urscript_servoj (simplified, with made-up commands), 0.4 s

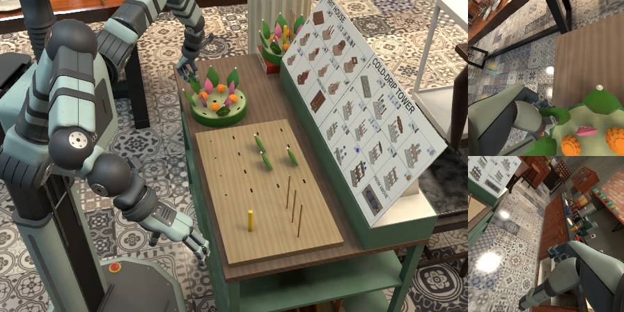R joints 155 -18 -61 118 -61 -15 -7, 443 -330 438, 0 0 -100, 100 0 0, 81, tips 13 -10 103, 18 89 104, 3 90 105, -11 90 102. L joints 149 64 -53 87 22 -25 83, 147 649 95, 34 -11 -93, 91 -21 36, 6, tips 13 -28 105, 20 -45 106, 5 -47 105, -8 -34 53. Torso joints 791. Base. Camera 695 -876 1214, -19 71 -68, 97 24 -2
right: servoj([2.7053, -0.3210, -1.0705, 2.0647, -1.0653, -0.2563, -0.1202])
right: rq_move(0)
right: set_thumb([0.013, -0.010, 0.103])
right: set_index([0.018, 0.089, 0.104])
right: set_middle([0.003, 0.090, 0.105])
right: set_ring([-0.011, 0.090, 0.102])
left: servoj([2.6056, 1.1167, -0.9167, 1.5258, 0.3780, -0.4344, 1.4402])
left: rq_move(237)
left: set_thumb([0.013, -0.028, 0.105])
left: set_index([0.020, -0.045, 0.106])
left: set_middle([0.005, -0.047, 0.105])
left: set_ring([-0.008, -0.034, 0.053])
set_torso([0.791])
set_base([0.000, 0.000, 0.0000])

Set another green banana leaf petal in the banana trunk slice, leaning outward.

left: servoj([2.5959, 1.1284, -0.9062, 1.5187, 0.3807, -0.4289, 1.4384])
left: rq_move(255)
left: set_thumb([0.014, -0.032, 0.104])
left: set_index([0.020, -0.042, 0.105])
left: set_middle([0.005, -0.045, 0.105])
set_base([0.000, 0.000, -0.0002])
